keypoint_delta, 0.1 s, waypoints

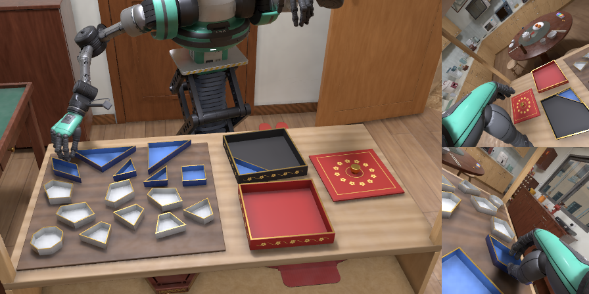R -496 902 1200, -10 96 -25, -38 -27 -89, 13, tips 15 33 124, 23 61 126, 6 61 125, -10 40 66, -21 39 60. L 203 491 1352, 0 100 0, -36 0 93, 96, tips 15 12 123, 21 -106 124, 4 -106 125, -13 -107 122, -28 -104 102. Base. Camera 965, 0 59 81, 100 0 0

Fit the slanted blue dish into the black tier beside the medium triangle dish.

R498525500501502504497499496t500499500i500500500m501499500r500499499l500500499 L500499499499500500499501500 B500499501
